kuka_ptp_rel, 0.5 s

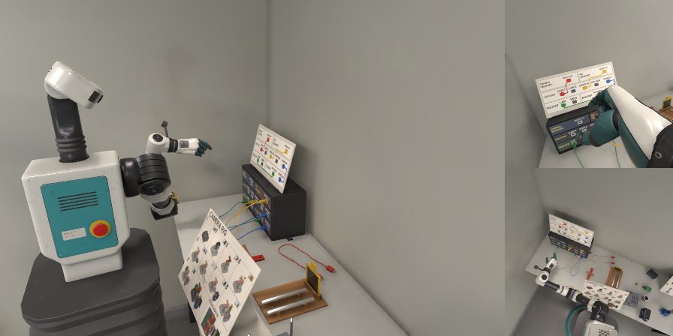R joints 43 10 78 -68 -96 112, 531 -479 396, 46 -69 -56, -65 -69 32, 39, tips 15 11 126, 14 86 127, 6 43 74, -10 40 66, -22 39 59. Torso joints 457. Base. Camera -912 -96 824, 86 -38 -33, -41 -91 -2

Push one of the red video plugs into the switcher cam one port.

GRIP(71.8)
SET_thumb({thumb_x -0.1, thumb_y -11.7, thumb_z -2.0})
SET_index({index_x 0.7, index_y 9.9, index_z -2.0})
